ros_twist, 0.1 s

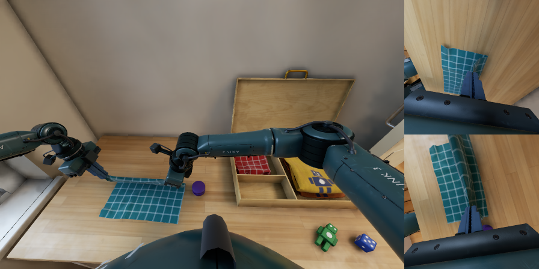R 393 138 842, 6 37 -93, 100 -4 5, 2. L 398 392 844, 0 -31 -95, 100 0 0, 2. Base. Head 4 42. Camera 113 6 1323, 74 5 -67, 7 -100 0

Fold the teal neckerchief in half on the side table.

right_twist: {linear: {x: -0.066, y: 0.001, z: -0.067}, angular: {x: 0.00, y: 0.00, z: 0.00}}
right_gripper: {position: 0.005}
left_twist: {linear: {x: -0.074, y: 0.000, z: -0.064}, angular: {x: 0.00, y: 0.00, z: 0.00}}
left_gripper: {position: 0.005}
cmd_vel: {linear: {x: 0.000, y: 0.000}, angular: {z: 0.00}}
head: {pan: 0.00, tilt: 0.00}
